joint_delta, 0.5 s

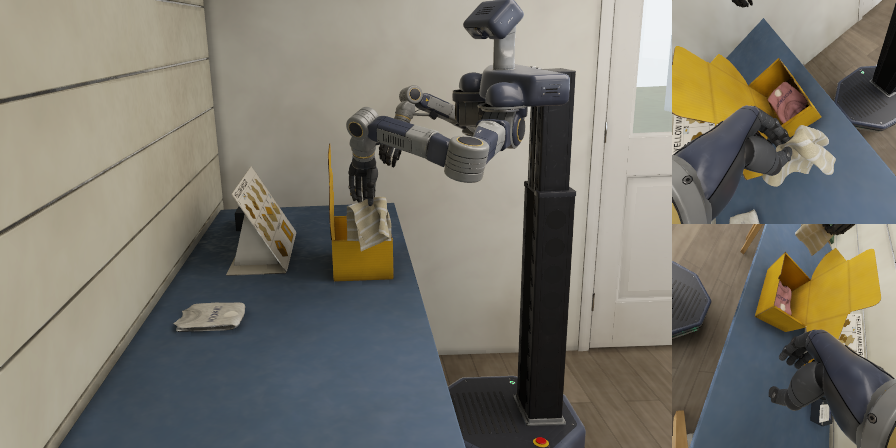R joints 101 73 -70 120 -82 89 125, 331 -342 273, 17 -26 -95, 38 91 -18, 45, tips 15 17 124, 21 76 126, 4 77 125, -13 77 121, -27 79 109. L joints 58 86 -77 93 -73 88 126, 441 224 272, 0 20 -98, -1 98 20, 0, tips 15 -43 121, 21 -58 124, 4 -58 124, -13 -55 122, -28 -57 109. Torso joints 636. Base. Camera 497 1955 728, 2 -96 -29, -100 -1 -4

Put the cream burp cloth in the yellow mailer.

R500500500500500500500500t500500500m500500500r500500500l500500500 L361519479497478435622499t501493497i500505498m500502499r500500500 B500500500
